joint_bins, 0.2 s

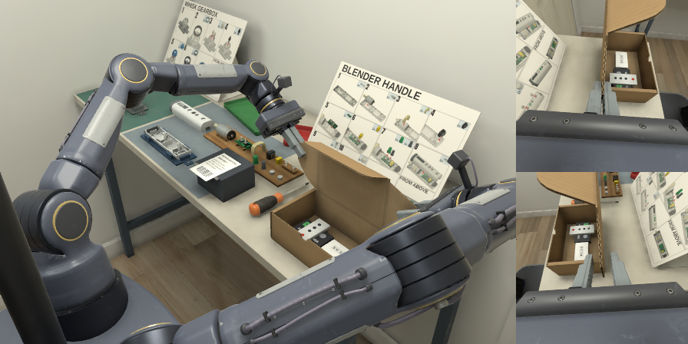R joints 18 56 20 51 19 79 78, 632 -150 165, 0 82 -57, 100 1 1, 26. L joints 24 57 32 53 9 76 83, 628 154 166, 2 -82 -58, -100 -1 -2, 3. Torso joints 528. Base. Camera -48 -554 766, 50 66 -56, 78 -62 -3

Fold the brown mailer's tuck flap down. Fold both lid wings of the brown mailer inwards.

128 128 128 128 128 128 128 43 128 128 128 128 128 128 128 8 128 128 128 128
